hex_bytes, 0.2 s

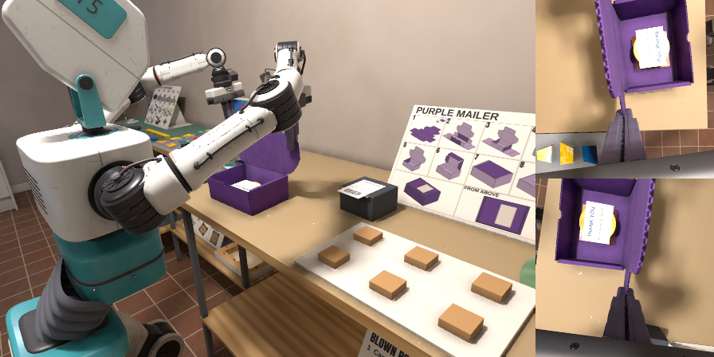R 53 274 995, 0 99 12, 74 -8 66, 2. L -138 273 1201, 12 99 -1, -72 8 -69, 2. Base. Camera 460, -3 35 94, 100 8 0

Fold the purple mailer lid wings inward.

81E765804782806B0BFFF82489780B8878054FAFFF800800800
